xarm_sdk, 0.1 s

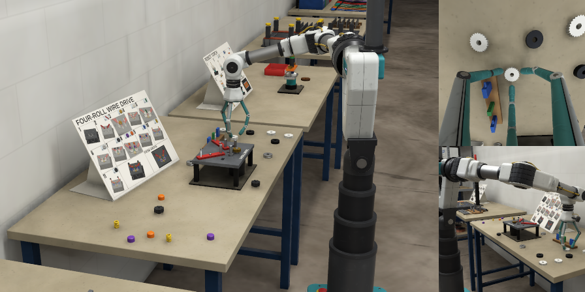R 458 -569 26, 0 0 -100, -72 70 0, 45, tips 0 -29 199, 25 15 199, -25 14 199. Base. Camera 264 1995 927, 9 -93 -35, -100 -10 -1
arm.set_servo_cartesian([458.0, -569.0, 26.3, -179.9, -0.2, -134.3])
arm.set_gripper_position(221)
arm.move_thumb(0.0, -29.4, 199.0)
arm.move_index(25.1, 14.6, 199.2)
arm.move_middle(-24.9, 14.4, 199.0)
base.move(0.0, 0.0, 0.0)

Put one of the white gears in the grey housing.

arm.set_servo_cartesian([457.9, -569.3, 21.7, -179.9, -0.1, -134.3])
arm.move_thumb(0.0, -28.7, 198.9)
arm.move_index(24.6, 14.6, 199.1)
arm.move_middle(-25.0, 14.4, 199.0)
base.move(0.0, 0.1, 0.0)
